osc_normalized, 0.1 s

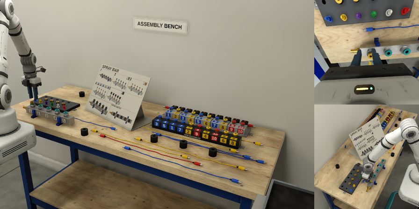R 433 213 102, -1 0 -100, -2 -100 0, 31. Base. Camera -716 -1198 741, 82 43 -38, 47 -88 1

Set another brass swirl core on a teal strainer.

[0.116, 0.056, -0.040, 0.000, 0.000, 0.000, 0.44, 0.000, 0.000, 0.000]
